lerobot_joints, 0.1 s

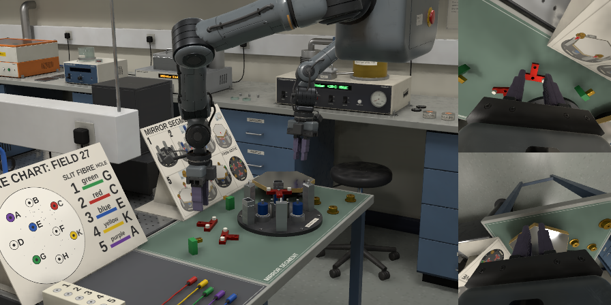R joints 61 60 -103 96 -47 -9 31, 382 -326 94, 0 17 -98, -100 1 0, 18. L joints 75 20 -125 77 -48 -6 -16, 465 165 68, 0 0 -100, 27 -96 0, 38. Torso joints 687. Base. Camera -481 1535 695, 51 -82 -27, -85 -52 -2
{"right_j1.pos": 61.1, "right_j2.pos": 59.7, "right_j3.pos": -103.3, "right_j4.pos": 95.6, "right_j5.pos": -47.1, "right_j6.pos": -9.0, "right_j7.pos": 31.3, "right_grip.pos": 19, "left_j1.pos": 74.8, "left_j2.pos": 20.4, "left_j3.pos": -124.9, "left_j4.pos": 76.6, "left_j5.pos": -48.0, "left_j6.pos": -5.5, "left_j7.pos": -15.9, "left_grip.pos": 40, "t1.pos": 686.7, "forward.pos": 0.0, "left.pos": 0.0, "turn_left.pos": 0.0}

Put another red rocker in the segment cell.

{"right_j1.pos": 61.0, "right_j2.pos": 59.7, "right_j3.pos": -103.3, "right_j4.pos": 95.6, "right_j5.pos": -47.1, "right_j6.pos": -9.0, "right_j7.pos": 31.2, "right_grip.pos": 19, "left_j1.pos": 74.1, "left_j2.pos": 20.5, "left_j3.pos": -124.2, "left_j4.pos": 76.0, "left_j5.pos": -48.2, "left_j6.pos": -5.9, "left_j7.pos": -16.4, "left_grip.pos": 40, "t1.pos": 687.0, "forward.pos": 0.0, "left.pos": -0.1, "turn_left.pos": 0.0}
